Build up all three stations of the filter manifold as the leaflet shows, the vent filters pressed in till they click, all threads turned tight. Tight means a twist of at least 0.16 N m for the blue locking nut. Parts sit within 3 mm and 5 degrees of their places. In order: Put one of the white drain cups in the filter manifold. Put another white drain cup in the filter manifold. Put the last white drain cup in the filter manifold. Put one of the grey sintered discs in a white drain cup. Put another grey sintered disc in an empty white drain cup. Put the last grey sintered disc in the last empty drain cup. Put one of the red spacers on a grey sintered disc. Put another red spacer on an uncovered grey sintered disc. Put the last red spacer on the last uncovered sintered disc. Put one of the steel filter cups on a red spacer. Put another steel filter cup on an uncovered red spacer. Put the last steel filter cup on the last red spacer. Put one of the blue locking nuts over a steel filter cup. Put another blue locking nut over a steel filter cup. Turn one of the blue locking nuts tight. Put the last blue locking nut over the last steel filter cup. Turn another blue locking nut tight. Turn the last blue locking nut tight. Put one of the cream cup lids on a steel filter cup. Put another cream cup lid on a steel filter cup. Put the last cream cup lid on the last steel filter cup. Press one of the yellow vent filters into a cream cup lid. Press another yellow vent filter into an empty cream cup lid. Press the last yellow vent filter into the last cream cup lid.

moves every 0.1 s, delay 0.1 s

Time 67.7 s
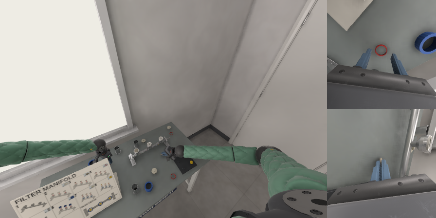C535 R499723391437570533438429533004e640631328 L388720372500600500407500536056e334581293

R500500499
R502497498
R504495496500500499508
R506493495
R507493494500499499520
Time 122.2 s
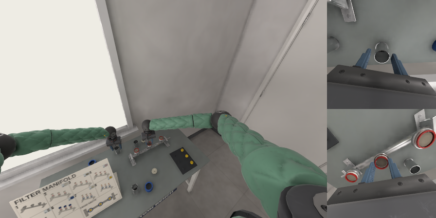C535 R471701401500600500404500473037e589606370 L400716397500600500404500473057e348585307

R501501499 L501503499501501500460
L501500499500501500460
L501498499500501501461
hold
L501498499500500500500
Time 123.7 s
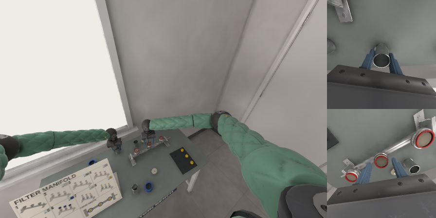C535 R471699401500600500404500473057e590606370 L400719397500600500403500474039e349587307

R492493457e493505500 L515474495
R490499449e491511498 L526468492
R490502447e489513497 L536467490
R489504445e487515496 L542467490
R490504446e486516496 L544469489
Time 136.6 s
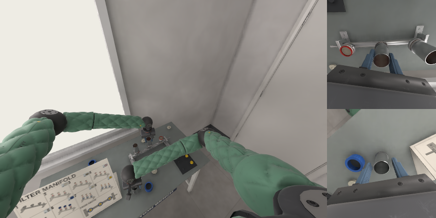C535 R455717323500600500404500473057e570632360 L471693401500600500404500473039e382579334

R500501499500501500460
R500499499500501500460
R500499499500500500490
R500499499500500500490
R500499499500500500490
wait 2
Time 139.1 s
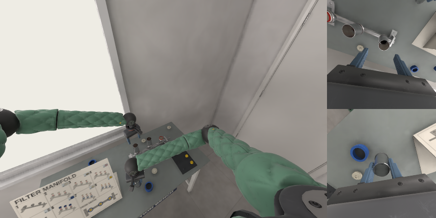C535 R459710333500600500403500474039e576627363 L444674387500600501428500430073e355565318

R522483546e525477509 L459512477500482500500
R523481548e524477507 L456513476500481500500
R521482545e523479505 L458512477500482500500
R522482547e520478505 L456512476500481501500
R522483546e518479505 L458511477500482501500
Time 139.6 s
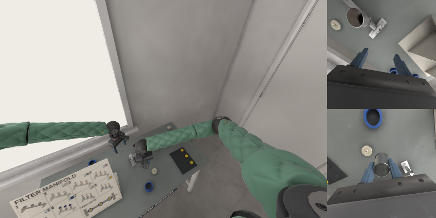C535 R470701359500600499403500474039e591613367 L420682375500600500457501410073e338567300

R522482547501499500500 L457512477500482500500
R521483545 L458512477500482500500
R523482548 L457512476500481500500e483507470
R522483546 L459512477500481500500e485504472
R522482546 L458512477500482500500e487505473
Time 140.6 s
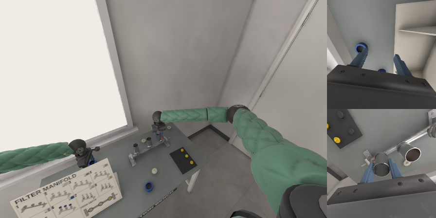C535 R493684410500600500404500473039e608595369 L372696350500600500526500403073e317571261

R510503518 L456512476500481500500
R505505508 L457511477500482500500
R502503502 L458511477500482501500e496503482
R502501499 L458512477500481501500e497502485
R502500499 L459512478500482500500e497502484
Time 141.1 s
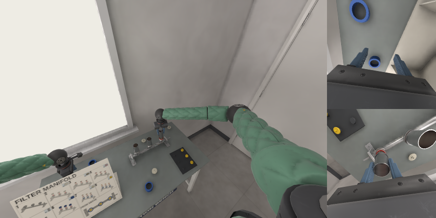C535 R497686418500600500404500473039e609594370 L346705337500600500561500421073e312572241

L459515478500482500500e498504486
L465516481500484500500
L476516486500487501500
L486513492500491501500
L494509496500495500500
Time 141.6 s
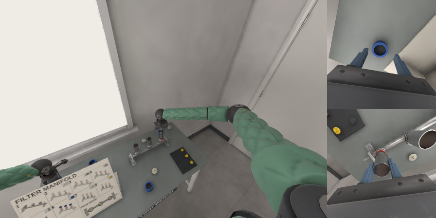C535 R497686418500600500404500473039e609594370 L329714328500600500580500440073e311574234

L499504499500498500500
L501500499
hold
hold
hold
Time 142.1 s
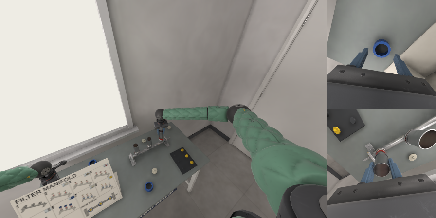C535 R497686418500600500404500473039e609594370 L328715328500600500581500442073e311575234

hold
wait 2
R503498500 L502498500
L503498500
hold
hold
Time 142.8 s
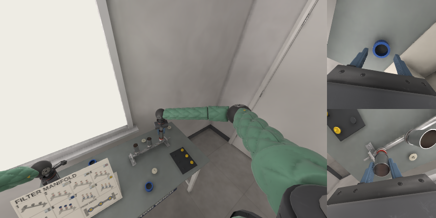C535 R497686418500600500404500473039e609594370 L329715328500600500581500442073e311575235

hold
R501505498 L501504500
R501512497 L502511500
R501515498 L502518500
R501512499 L501520500
R502508499 L501515499
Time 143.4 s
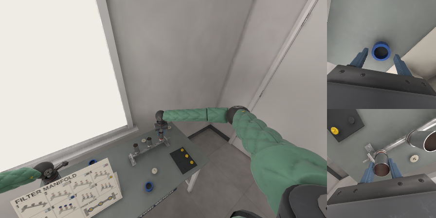C535 R497691418500600500404500473039e608596369 L329720329500600500581499442073e312578238

R502505499 L502508498501500501460
L501502499501500501460
R502501498 L501499499500501500460
L501498499500501500460
L501498500500500500490
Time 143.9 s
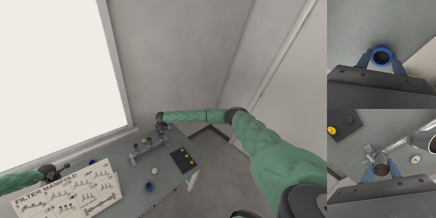C535 R497693418500600500404500473039e608598369 L329726329500600500581500441055e313580240

L500498500500500500490
L501498499500500500490
L501498499
L501498499
hold
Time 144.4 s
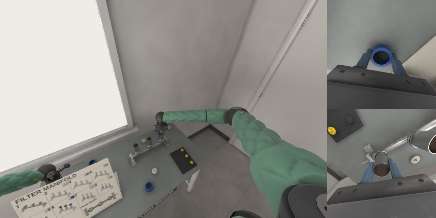C535 R497693418500600500404500473039e608598369 L329726329500600500581500441055e313580240

hold
L503491500500498500500e501498508
R501500499 L506484501500496500500
L516478507500490500500
R502499499500501500512 L528477512500484500500
L536478517500482501500
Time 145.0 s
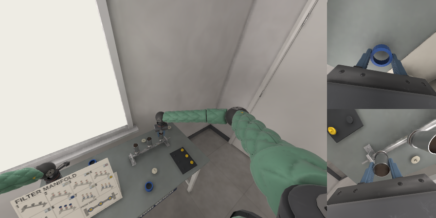C535 R497693418500600500404500473039e608598369 L332720330500600500585500448055e312577239

R502499500500499501500 L538481517500482500500
R501499500500499501500 L538484516500482500500e506502525
R501497499500501500500 L538484517500482500500
R501490498 L539483518500481500500
R501483499500499500500e495493505 L537484517500481500500
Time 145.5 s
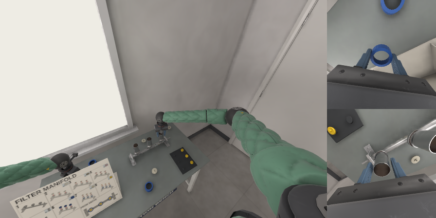C535 R497694418500600500404500474051e608598369 L352711340500600500598500480055e314577247

R501474499500498500500e497488505 L539484517500481500500e508505529
R500471496500497500522 L538483517500482500500e510505530
R497479485500493500500 L539483517500482500500e510504529
R495491471500488500500 L538485517500481500500e511505530
R493501462500483500500 L539484518500481500500e512505531
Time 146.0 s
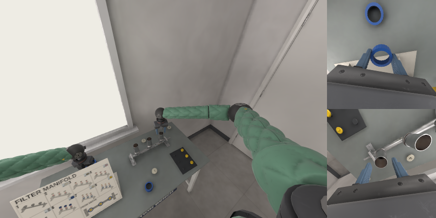C535 R496683415500600500405500468068e610592369 L372703349500600500599500515055e317578257

R492507460500482500500 L538484517500482500500
R491510457500481500500 L539484517500481500500
R492510457500481500500 L538484517500481500500
R492510458499482500500e492507501 L538484517500482500500e516505532
R492511457499482500500e490507502 L538484517501482500500e517504533
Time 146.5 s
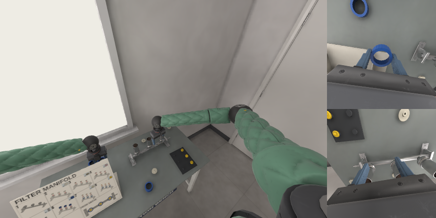C535 R491686393500600500422500438073e610594368 L392695359500600500587500549055e322581271

R492511457500481500500e489508502 L538484518500482500500
R492511458500481500500e488509502 L538484517500482500500
R491510458500481500500e487509502 L539483517500481500500
R491511457500481500500e486510502 L539484517500481500500
R491510457500481500500e485510502 L538484517500481500500
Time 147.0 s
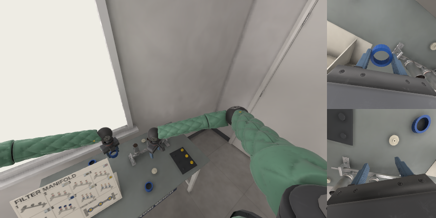C535 R486693370500600500448500414073e606597369 L412687369500600500565500576055e331582286

R492511457499482500500e484510502 L537484517501482500500
R492511457499481500500e482510502 L538484518501481500500
R492512458500481500500e481511502 L538485518500481500500
R491514459500482500500e479512502 L538487517500482500500
R491517459500481500500e477515501 L537490516500483500500
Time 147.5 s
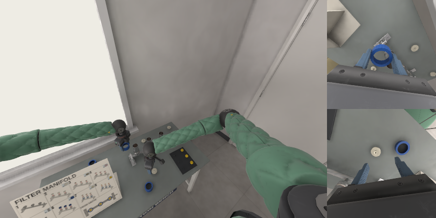C535 R481700347500600500482500402073e598603370 L432679379500600500533500594055e342584301

R492521462500481500500e477514501 L529496513500486500500
R494524467500483500500 L520503508501490500500
R496522477500486500500 L510505503501494500500
R497518487500490500500 L504504500500497499500
R499510494499494500500
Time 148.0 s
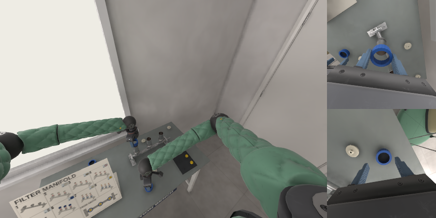C535 R477711329500600500515500401073e587610369 L446678386499600500511500599055e351587310

R500505497
R501502499500499500500
hold
hold
hold
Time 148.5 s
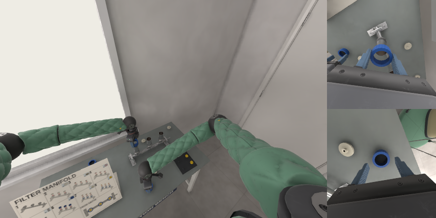C535 R477715328500600500520499402073e585612369 L446679386500600500510500599055e351588310

hold
hold
hold
R499499499 L500499498
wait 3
R500505499 L500504499
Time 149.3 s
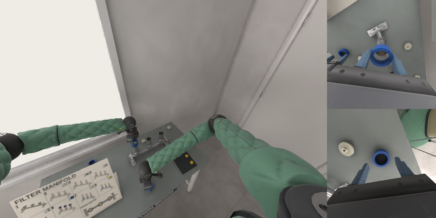C535 R477715328500600500520499402073e585612369 L446679386500600500510500599055e351588309

R499512499 L500510499500500501500
R499518499 L500515499
R500520500501500501500e495508497 L500517499
R501516499 L501515498
R500509499500500500460 L501512498
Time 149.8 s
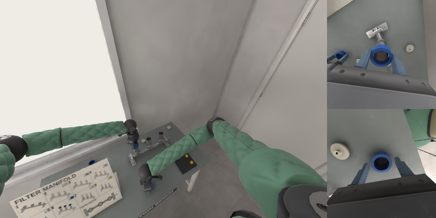C535 R476724328500600500520500402073e583616368 L446687386500600500510500599055e352591310

R500503499500500500460 L501511499
R501500499500501500460 L501514499
R501499499500501500460 L501519499
R501499499500500500490 L501521499
R500499499500500500490 L500519499
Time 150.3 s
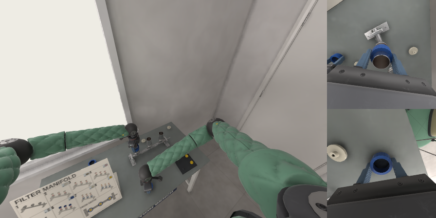C535 R476725328500600500519500402054e583617367 L446696385500600500510500599055e354596310

R500499499500500500490 L500513500
L500509499e507506504
L500506499e506504504
R501499499 L500503499e506505503
L500501499e505504502
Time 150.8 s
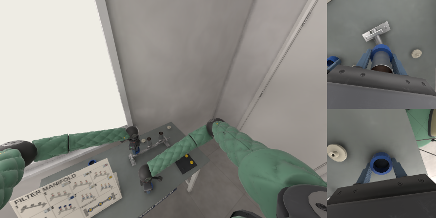C535 R476725328500600500519500402054e583617367 L446702386500600500510500599055e356599310

Le505503503
hold
hold
hold
L500501499500513500500
L500501499500528500500
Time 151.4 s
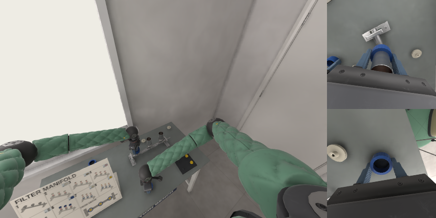C535 R476725328500600500519500402054e583617367 L446702386500600500510500599055e356599310

L500501499500541500500
L500501499500550500500e506489510
L500501499500555500500
L500501499500555500500
L500501498500556500500e507490510
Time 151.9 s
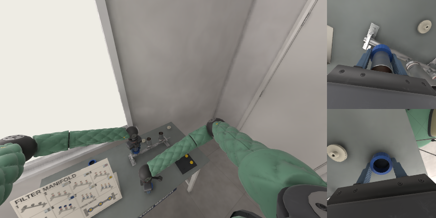C535 R476725329500600500519500402054e583617367 L446703386500600500577500564055e357594313

L499501498500555500500
L499501498500556500500
L499501498500557500500e507491509
L499501498500556500500
L499501498500556500500
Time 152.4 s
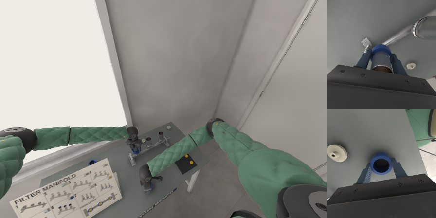C535 R476725328500600500519500402054e583617367 L446702386500600500590500456055e359585318

L498501498500556501500e509493509
L498501498500555501500
L498500499500556500500
L498500499500556501500e508492508
L497500499500557501500
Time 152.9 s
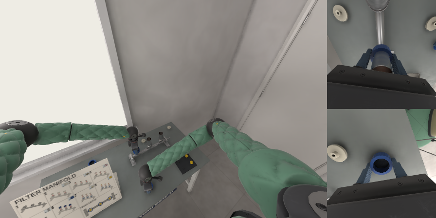C535 R476725328500600500519500402054e583617367 L446703386500600500507500400055e361579321

L498500499500555501500
L498500500500545501500e508496507
L498500500500534501500
L498500500500519501500
L498500500500507500500
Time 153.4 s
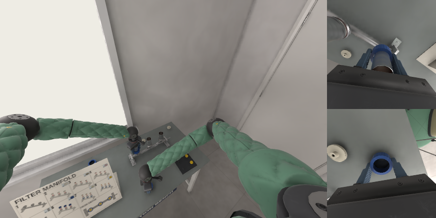C535 R476725328500600500519500402054e583617367 L446702386500600500435500424055e362575323

hold
hold
hold
L499500500500503501500
L499500500500521501500
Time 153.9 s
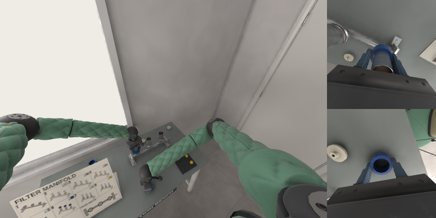C535 R476725328500600500519500402054e583617367 L446703386500600500430500429055e362575323

L499500500500540501500e509497507
L499500500500550501500
L499500500500553501500
L500500500500555501500
L500500500500555501500e509496507
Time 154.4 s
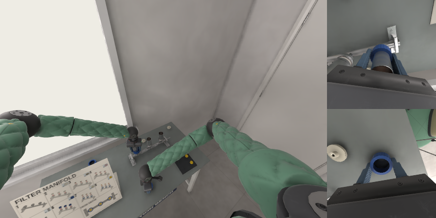C535 R476725328500600500519500402054e583617367 L446703386500600500400500501055e364572325

L500500500500554500500
L500500500500546500510
L500500500501520501500
L501500500501491500500
L501500499500467500500e494524492
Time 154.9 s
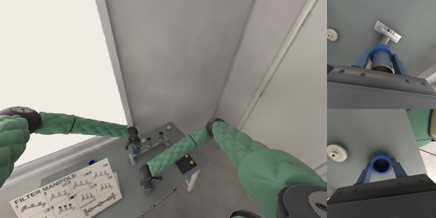C535 R476725328500600500519500402054e583617367 L446703386500600500422500563065e366569326

L500498498500452500500
L499498498500445500500
L500498499500445500500
L501499499501445500500
L501499499501446500500
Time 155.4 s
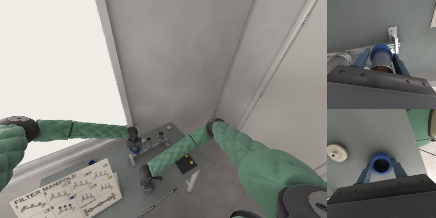C535 R476725328500600500519500402054e583617367 L446703385500600500403500475065e362577322

L501499499500445500500
L500499499500444500500e501514497
L500498499500445500500
L500499498500445500500
L500499498501446500500
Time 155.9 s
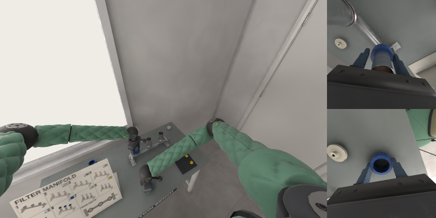C535 R476726328500600500519500402054e583617367 L446703385500600500473500404065e360584318

L501498499501445500500e501514497
L501499499500444500500
L501498500500445500500
L500499499500444500500
L500499499501446500500e502515496
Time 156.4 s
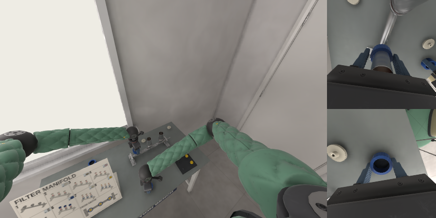C535 R476725328500600500519500402054e583617367 L446703385500600500577500437065e357592314

L501499499501446500500
L501499499500444500500
L500499499500445500500
L500499499500446500500e503516496
L501499499500445500500
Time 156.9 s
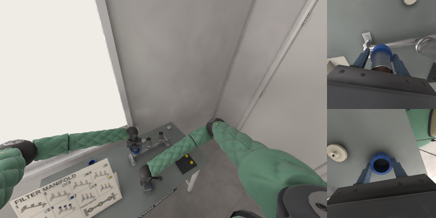C535 R476725328500600500519500402054e583617367 L446703386500600500594500533065e356600310

L501498499500446500500
L500498498500458500500
L500499499501474501484
L501499499500496501500
L501499499500516500500e505495507
